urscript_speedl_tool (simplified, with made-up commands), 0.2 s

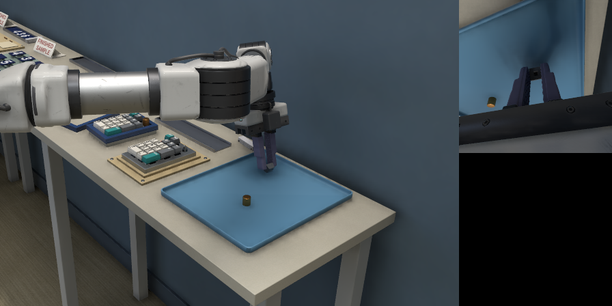R 99 561 1075, 16 96 -22, 81 0 59, 17. Base. Camera 593, 1 45 89, 100 -3 0

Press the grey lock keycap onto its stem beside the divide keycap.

speedl(in_tool([-0.006, -0.039, 0.007, -0.09, -1.10, -0.24]), a=5)
rq_move(227)
set_base([0.000, 0.000, 0.00])
